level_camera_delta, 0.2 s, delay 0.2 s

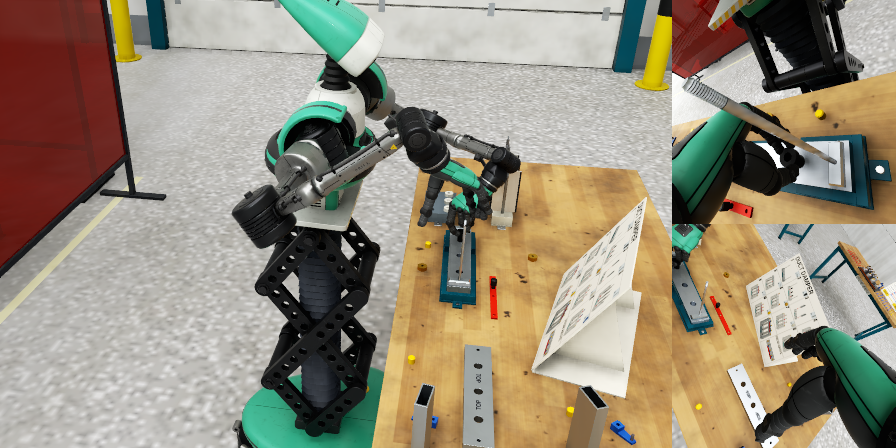R 217 630 1171, -2 100 0, 91 2 42, 96, tips 15 -12 123, 21 106 124, 4 106 125, -13 107 122, -28 104 102. L 343 936 1660, 0 100 -1, 94 1 34, 18, tips 15 -29 124, 24 -62 126, 6 -63 125, -10 -43 56, -22 -42 51. Base. Camera 1012, 0 49 87, 100 0 0

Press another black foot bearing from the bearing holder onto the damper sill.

R500500500t500500500i500500500m500500500r500500500l500500500 L500509500500500500485t501488497i499506498m500505498r500500500l501501501 B500500500
